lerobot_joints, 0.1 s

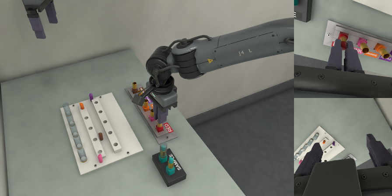R joints 28 -14 -26 69 2 -100 27, 534 22 264, 0 0 -100, 0 -100 0, 94. L joints -44 12 -12 111 -1 -66 -123, 136 216 74, 0 0 -100, 63 -78 0, 11. Torso joints 676. Base. Camera 108 760 668, 9 -72 -69, -99 -11 -1
{"right_j1.pos": 27.7, "right_j2.pos": -14.1, "right_j3.pos": -25.6, "right_j4.pos": 68.7, "right_j5.pos": 2.3, "right_j6.pos": -99.5, "right_j7.pos": 26.7, "right_grip.pos": 100, "left_j1.pos": -43.7, "left_j2.pos": 12.4, "left_j3.pos": -12.4, "left_j4.pos": 111.2, "left_j5.pos": -0.6, "left_j6.pos": -65.7, "left_j7.pos": -123.2, "left_grip.pos": 12, "t1.pos": 676.4, "forward.pos": 0.0, "left.pos": 0.0, "turn_left.pos": 0.0}

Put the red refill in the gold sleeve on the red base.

{"right_j1.pos": 27.7, "right_j2.pos": -14.1, "right_j3.pos": -25.6, "right_j4.pos": 68.7, "right_j5.pos": 2.3, "right_j6.pos": -99.5, "right_j7.pos": 26.7, "right_grip.pos": 100, "left_j1.pos": -43.6, "left_j2.pos": 12.4, "left_j3.pos": -12.4, "left_j4.pos": 110.9, "left_j5.pos": -0.6, "left_j6.pos": -65.6, "left_j7.pos": -123.1, "left_grip.pos": 24, "t1.pos": 676.4, "forward.pos": 0.0, "left.pos": 0.0, "turn_left.pos": 0.0}
